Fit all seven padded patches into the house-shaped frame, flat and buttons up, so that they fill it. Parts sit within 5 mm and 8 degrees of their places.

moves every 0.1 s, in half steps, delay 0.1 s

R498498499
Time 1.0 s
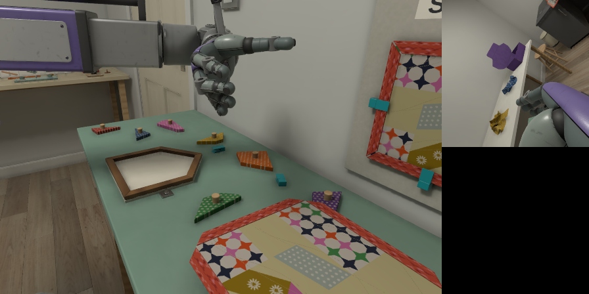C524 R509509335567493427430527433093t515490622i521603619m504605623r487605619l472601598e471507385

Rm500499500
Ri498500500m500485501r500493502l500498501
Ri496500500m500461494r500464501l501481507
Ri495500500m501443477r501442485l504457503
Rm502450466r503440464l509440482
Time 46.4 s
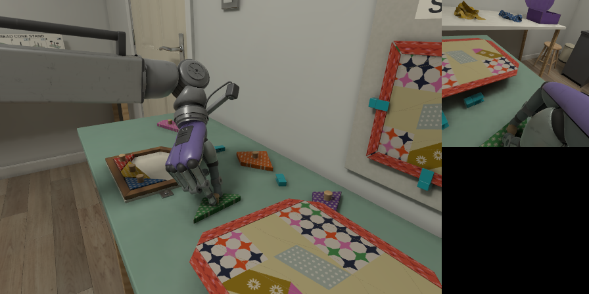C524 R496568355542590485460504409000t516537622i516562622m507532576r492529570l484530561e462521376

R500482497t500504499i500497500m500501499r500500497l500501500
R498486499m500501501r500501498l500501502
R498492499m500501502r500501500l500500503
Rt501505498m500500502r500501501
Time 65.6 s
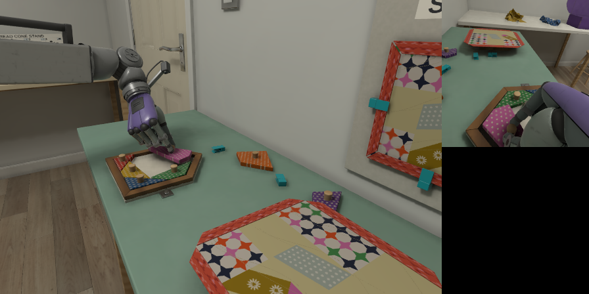C524 R469564401548587506503506400000t516538622i516564623m507533577r492529570l483531562e424518406

R503508502500502500500
R506506505
R508504503500504500500
R504502501
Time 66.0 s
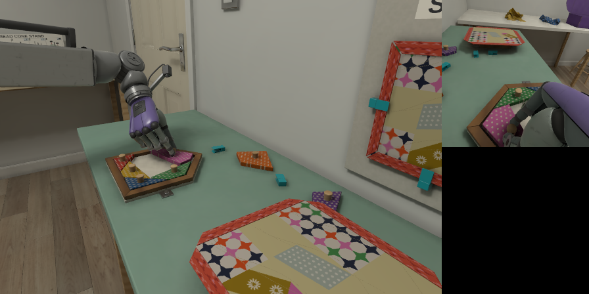C524 R469567402548587506502506400000t516538622i516564623m507533577r492529570l483531562e425519407

hold
hold
hold
Rt501502499i500498499l500500501
Rt500501500i500499500l500500501
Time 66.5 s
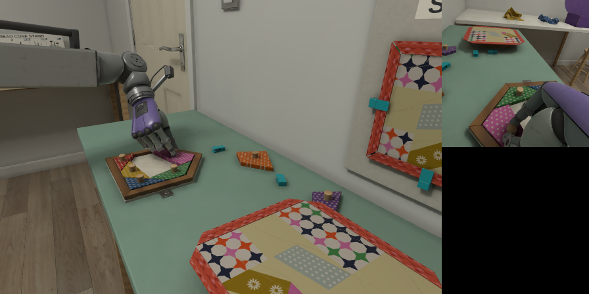C524 R470567402548587505501506400000t516538622i516564623m507533577r492529570l483531562e426520408

Rt500499500i500501500l501500500
R498496499l501500500
Rt500499500i500502500
R500492497t500499500
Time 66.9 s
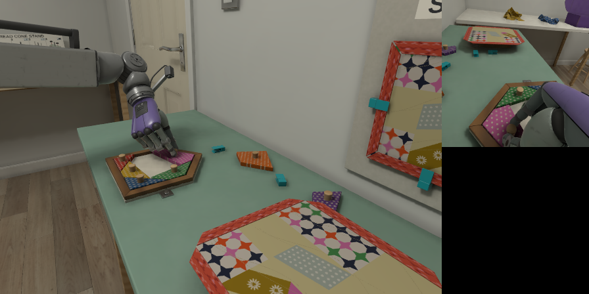C524 R470567402548587505501506400000t516536622i516565623m507533577r492529570l483530562e426520408

R500480497t500496500i500504500
R502462497t500492500m500501504r500501503l500500502
R509442492500494500500i499502500m499502507l500500504
R520428485500488500500t499495500i499500500m499502507r499501503l500500504
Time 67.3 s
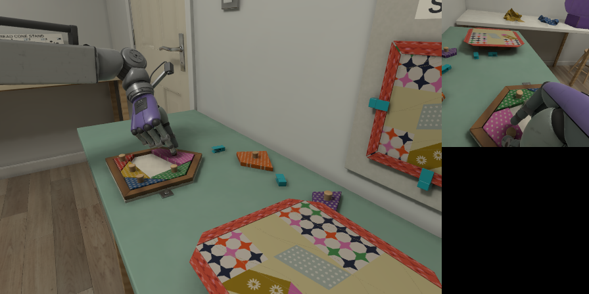C524 R470564402548587505501506400003t515533622i516568623m507533578r492529571l483530563e426517408

R533442475500476500500m500502505r499501503l500500504
R547466466500468500500i500499500r499501503l500501502
R558488459501460498500t500499500m500501502r500501503l500501502
R563494456500458497500l500501502
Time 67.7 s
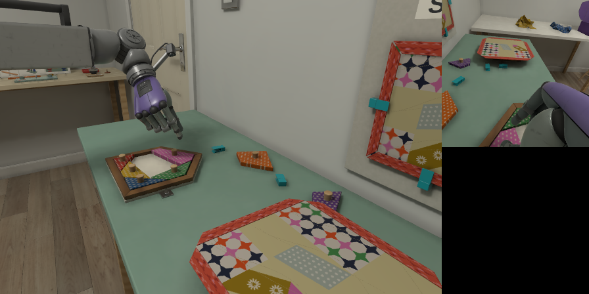C524 R476554399547588512514506401009t515528622i515568623m507536586r491531576l482530567e428508401

R563498456500456497500l500501502
R565498454498456499500l500501502
R565498454501456498500l500501502
R566498456501456498500
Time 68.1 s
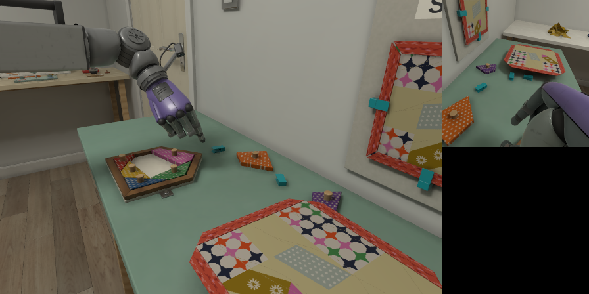C524 R488553391542588524541505409010t515527622i515568623m506536587r491532578l482532569e434508387

R565498457501456498500
R566498456500456497500
R566498456500456497500
R567498454500456497500
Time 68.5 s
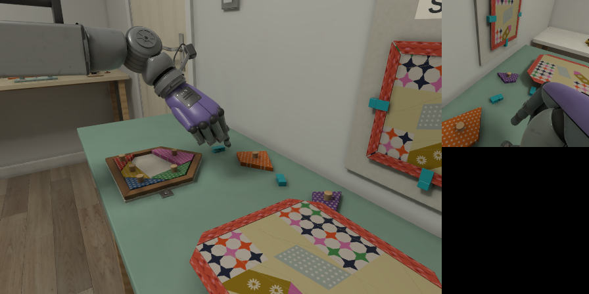C524 R500553384534588535565505424010t515527622i515568623m506536587r491532578l482532570e442508371

R566498456501456498500
R566500456501456498500
R568500457500456500500
R569498455500458500500
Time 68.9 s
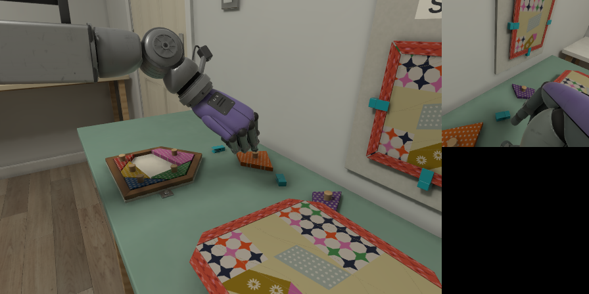C524 R512553376523587543584505446010t515527622i515568623m506536587r491532578l482532570e453508356

R569496455501458498500
R568496457502456497500
R566498458501456498500
R569498458501456498500
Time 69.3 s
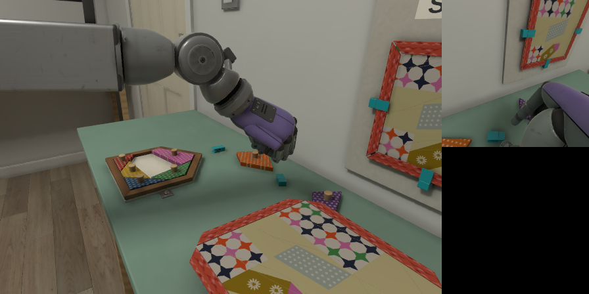C524 R525553369510587548596505471010t515527622i515568623m506536587r491532578l482532570e468508342

R566498458501456498500
R566498458500456497500
R561504462500460497500
R557514466501464498500
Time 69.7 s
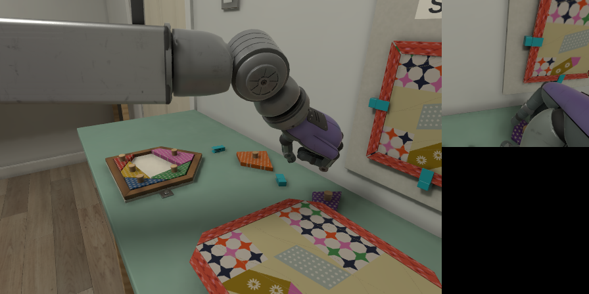C524 R538554361496587549600504500010t515527622i515568623m506536587r491532578l482532570e487509328

R542534472500472500500
R528552481500480500500
R512552492
R502540497
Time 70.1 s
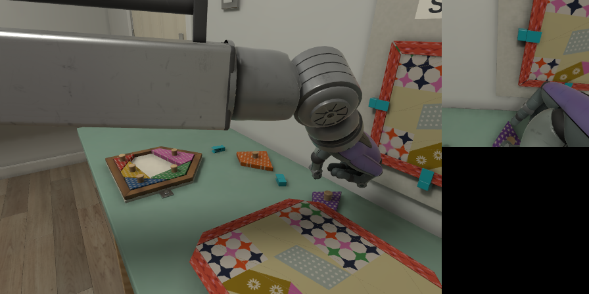C524 R546559356487587547598504520010t515527622i515568623m506536587r491532578l482532570e501514320

R498520499
hold
hold
hold
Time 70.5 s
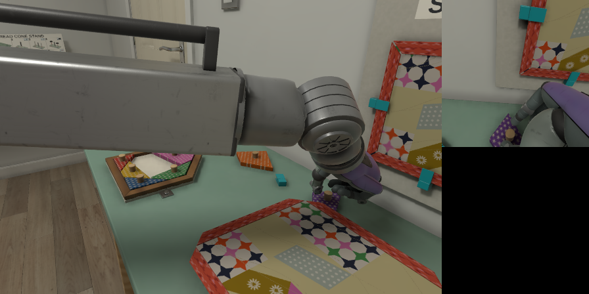C524 R547565355487587547598504521010t515527622i515568623m506536587r491532578l482532570e502519319

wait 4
R500504500t500503500i500495499
R499512502t500507500i500494499
R499516502t500510500
R497514500t500504500i501495499
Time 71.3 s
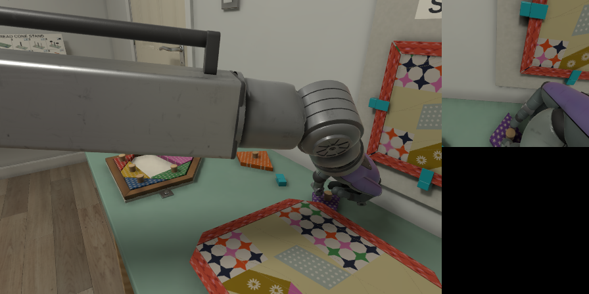C524 R547567356487587547598504521003t515532622i516563622m506536587r491532578l482532570e502520320

R498508499t500504500i501495499
R498506499t500501499i499504501
Rt501506497i500501500m500499497r500499497l501500498
Ri500499500m500498496r500499496l502499496
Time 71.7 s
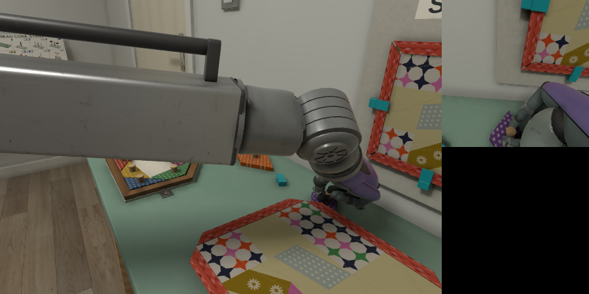C524 R547569356487587547598504521000t515535622i516564622m506536587r491532578l482532570e502522320

Rt500503499i500498500m500498496r500499496
Rm500498496r500499496l501499496
Ri500497499m500499496r500499496
Rt500504500i500496500m500499496r500499496l501500498
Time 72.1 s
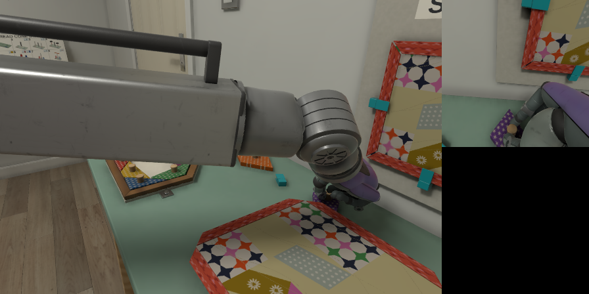C524 R547569356487587547598504521000t515537621i515564622m506534581r492530573l483531565e502522320

Rr500499496l501500498
Rm500500497
R498494499t500504499i501495499r500500497
R498490499t500505499
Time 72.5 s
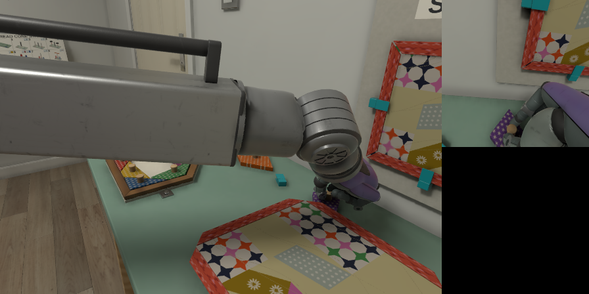C524 R547569356487587547598504521000t515538622i516564622m506533577r492529570l483531562e502522320

R498484499t500504499
R498480499i500496500m500500501r500500499
R498484499l500501502
Rr499500500
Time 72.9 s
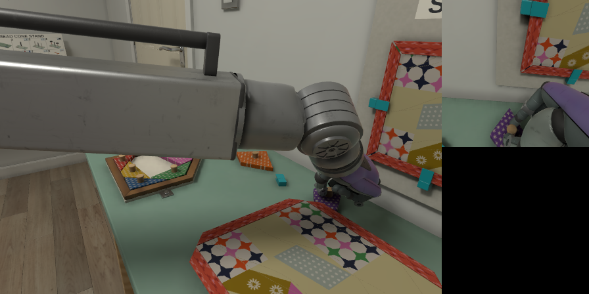C524 R547566356487587547598504521000t515537622i516563622m506533577r492529569l483531562e502521320

hold
hold
R498478499
R496456502
R481434508500504500500
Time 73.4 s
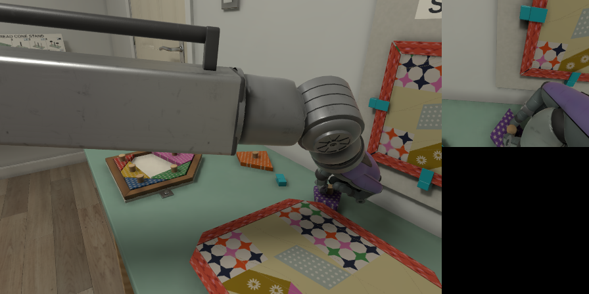C524 R547564356487587547598504521000t515537622i516563622m506533578r491530570l482531563e502519320

R462432516500508500500
R434446529500514500500
R409472540500520503500
R390490548500524503500
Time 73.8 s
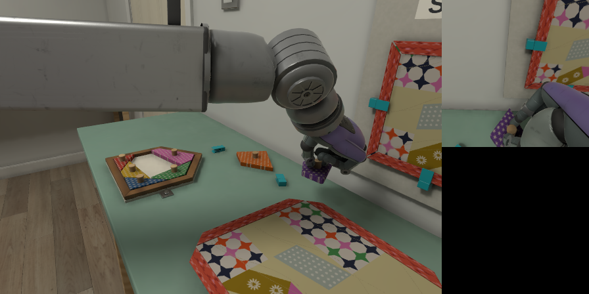C524 R539553360490587548599504515000t515537622i516563622m506533578r491530570l482531563e495509323

R384496553500526503500
R381498553499526502500t501505498r500500499
R382498552500526503500t501506498r500500498l501500500
R382498552500526503500t501508498i501494499m500500499l501500499
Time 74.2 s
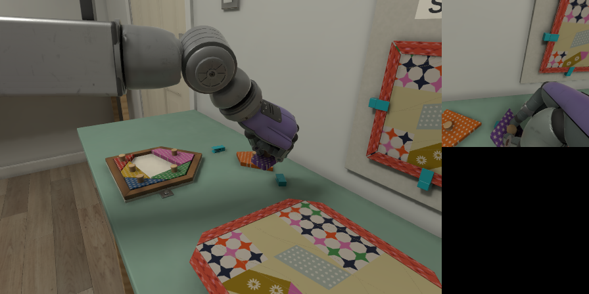C524 R517553370497587549600505497000t515537622i516563622m506533578r492530570l482531563e470508334

R382498552500528503500i501493499m500500498r500500497
R381498553500528503500t501508497m500500497r500500496l501500498
R382498552502526501500m500499497
R381500553502526501500r500500496l501500498
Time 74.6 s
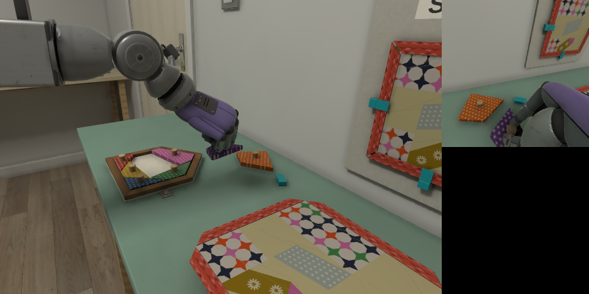C524 R495553380505587549598506479000t515538622i516563622m506533575r492530568l482531561e445507346

R384500553500526503500m500500498
R384498553502528504500
R384498553502528504500
R388502551502526504500
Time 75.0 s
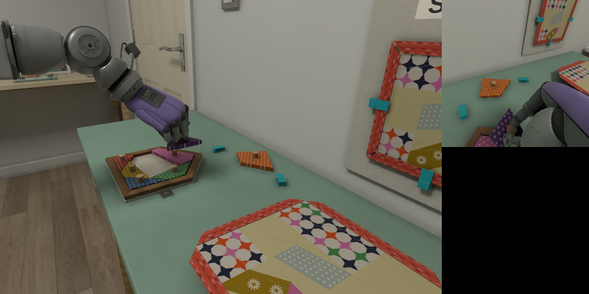C524 R473553390513587548592507462000t515538622i516563622m507533573r492529566l482531559e422507358

R400508545500522503500
R423526536500518503500
R447542524500512503500
R473546512
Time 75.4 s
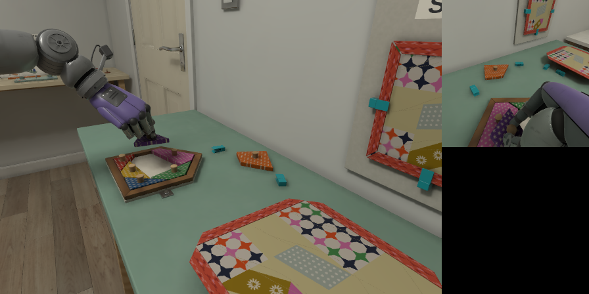C524 R456556398519587546586508449000t515538622i516563622m507533573r492529566l482531559e404508368

R490538503502502501500t501506498i500496499m500500501l501500501
R498522499i500497499m500500503r500500501l501500503
Rm500500504r500500502l501500504
Rr499500502
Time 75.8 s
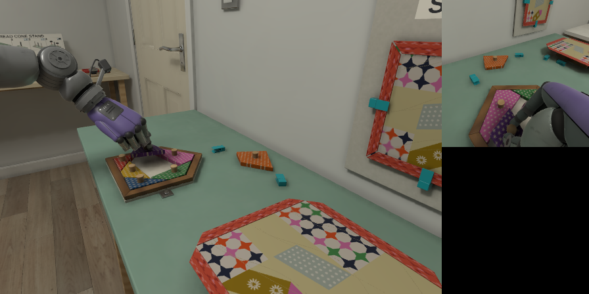C524 R454562399519587546585509448000t515538622i516563622m507533575r492529567l483531560e401514370

Rm500500502r499500501
hold
hold
hold
R501500496
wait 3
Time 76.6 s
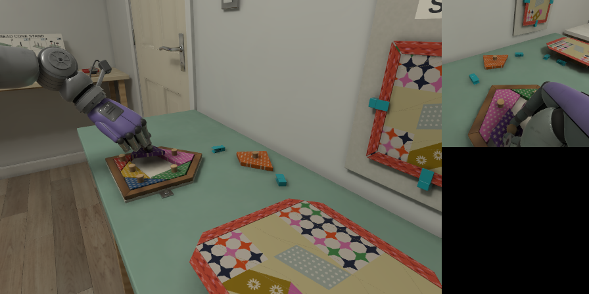C524 R454563399519587546585509448000t515538622i516563622m507533577r492530569l482531562e402515370

hold
R498500499498498499500
R498504499497498500500
R500508497
R501510498
R501510498
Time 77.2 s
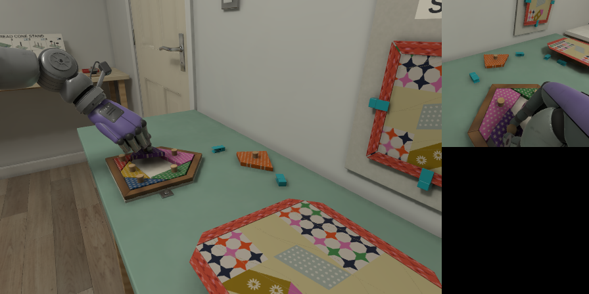C524 R454564399518587545585509449000t515538622i516563622m507533577r492530569l482531562e402515370

R498508499
R497508500
R495508503
R495506503
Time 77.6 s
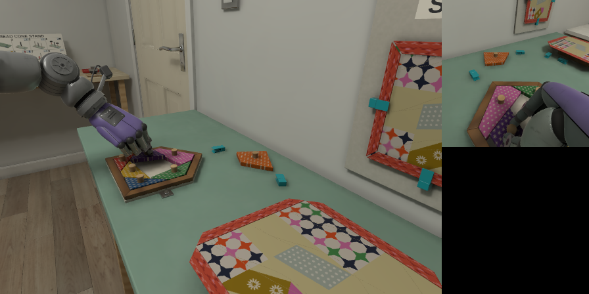C524 R453566399518587545585509449000t515538622i516563622m507533577r492530569l482531562e402517370

R495504503
R496502502
hold
hold
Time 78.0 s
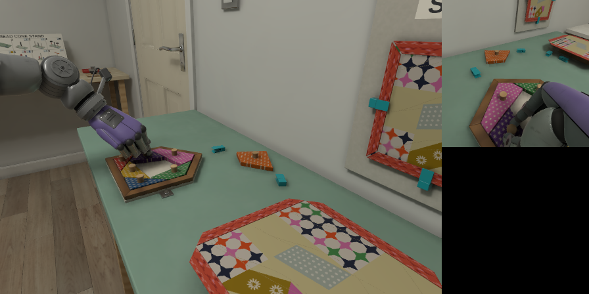C524 R453567400518587545585509449000t515538622i516563622m507533577r492530569l482531562e401518371

hold
Rt500503499i500498500r500500501
R500496497t500501500i500499500r500500501l500500501
Rt500499500i500501500r500500499l500500499
Rr500500499l500500499
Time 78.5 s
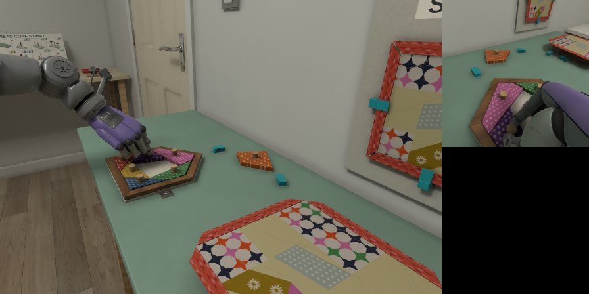C524 R453567401518587545585509449000t515537622i516564622m507533577r492530570l482531562e401518371

R500496500t500499500i500501500
R500492500t500499500i500501500
R500480497t500496500i499505501
R502466497t500492500i499506501m500501503r500501503l500501502
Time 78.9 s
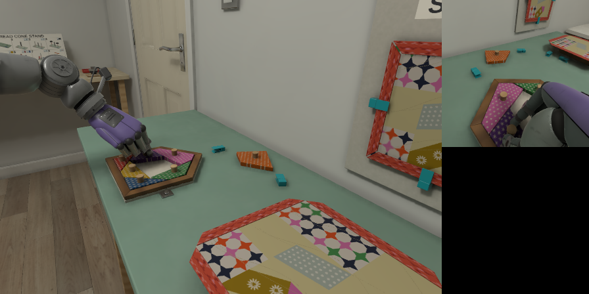C524 R453566401518587545585509449000t515536622i515565623m507533577r492530570l482531561e401517371

R511446496500494500500t500492500i500504500m500502504
R525434497500488500500i500501500m500502505r500501503l500501502
R545448498500478497500i500498500r499501505l500501506
R564472497500470497500m500501503r499501505
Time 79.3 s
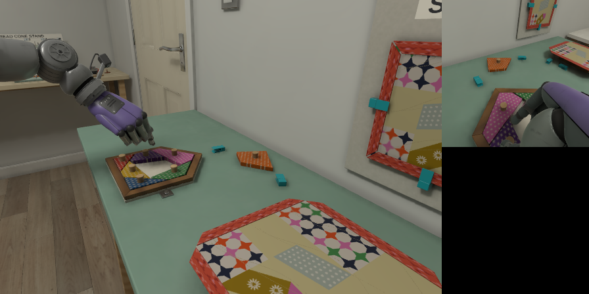C524 R454558400516588545587509452010t515528622i515570623m507535582r492530572l482531563e403510370

R578492495500462497500m500501503l500501505
R583496495501458498500m500501503l500500503
R588498496501458498500l500500502
R588498496501458498500
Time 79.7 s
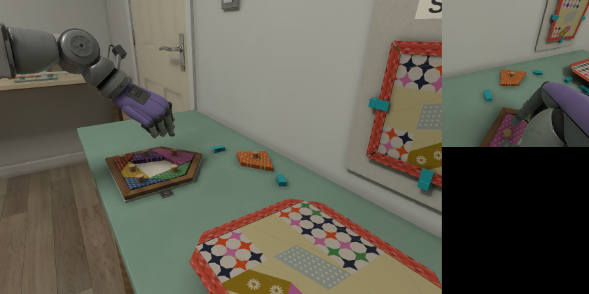C524 R467554400507588548596508472010t515527622i515568623m507536585r491532578l482532569e417508365

R588498496500458497500
R588498496501456496500m500500501
R588498496501456496500
R587498497502456497500
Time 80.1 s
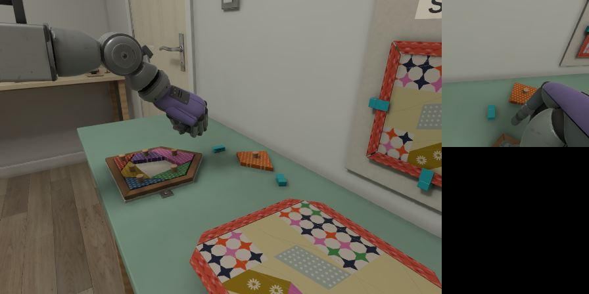C524 R484554400494588548600507500010t515527622i515568623m507536586r491532578l482532570e437508360

R587498497501458498500
R587498497501458498500
R587498497501458498500
R584498498502458497500
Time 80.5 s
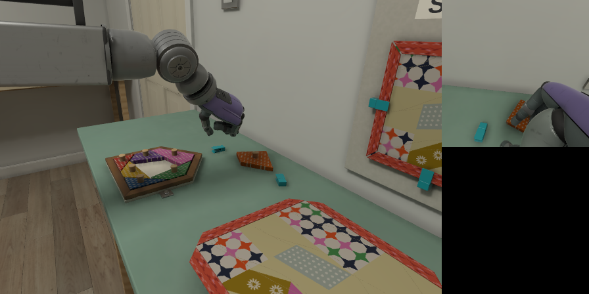C524 R500554400482588545596506528010t515527622i515568623m507536587r491532578l482532570e460509356

R581502498502460497500
R571510498501464498500
R554530497501472498500
R534548499501482498500
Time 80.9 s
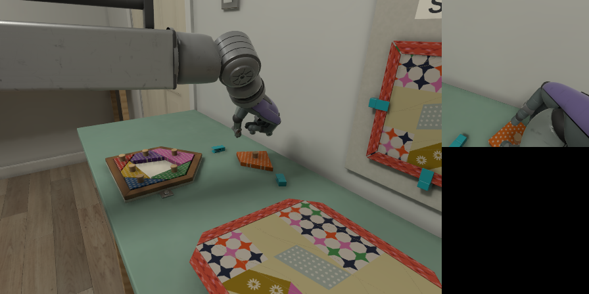C524 R515555400472587540585504552010t515527622i515568623m507536587r491532578l482532570e484510354

R517550498
R506536499
R500518497498500499500
R497506498
